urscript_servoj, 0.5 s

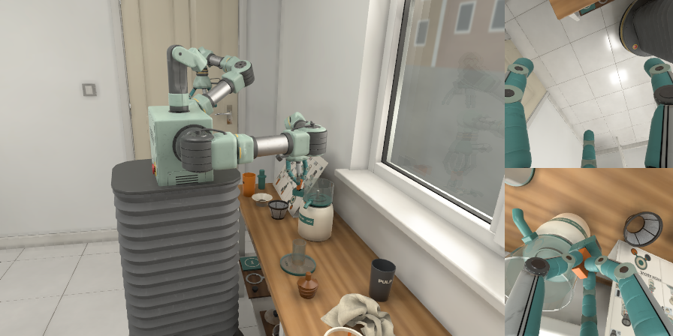R joints 91 2 -91 82 -130 112 150, 503 56 228, 6 -6 -100, 30 95 -4, 11, tips 0 -18 146, 2 1 144, -18 11 146. L joints 119 12 65 102 -78 -124 10, 222 565 467, 0 0 -100, 0 -100 0, 142, tips 0 82 147, 71 -41 147, -71 -41 147. Torso joints 380. Base. Camera -133 -1144 740, 32 89 -32, 94 -34 2
servoj([1.5872, 0.0347, -1.5862, 1.4318, -2.2695, 1.9635, 2.6233]) # right
rq_move(235) # right
set_thumb([0.000, -0.018, 0.146]) # right
set_index([0.002, 0.001, 0.144]) # right
set_middle([-0.018, 0.011, 0.146]) # right
servoj([2.0694, 0.2153, 1.1426, 1.7784, -1.3604, -2.1666, 0.1781]) # left
rq_move(0) # left
set_thumb([0.000, 0.082, 0.147]) # left
set_index([0.071, -0.041, 0.147]) # left
set_middle([-0.071, -0.041, 0.147]) # left
set_torso([0.380])
set_base([0.000, 0.000, 0.0000])

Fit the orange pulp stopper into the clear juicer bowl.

servoj([1.5829, 0.0302, -1.5954, 1.4109, -2.2773, 1.9525, 2.6145]) # right
rq_move(255) # right
set_thumb([0.000, -0.013, 0.144]) # right
set_index([0.002, 0.002, 0.144]) # right
set_middle([-0.013, 0.006, 0.144]) # right
set_base([0.000, 0.000, 0.0002])
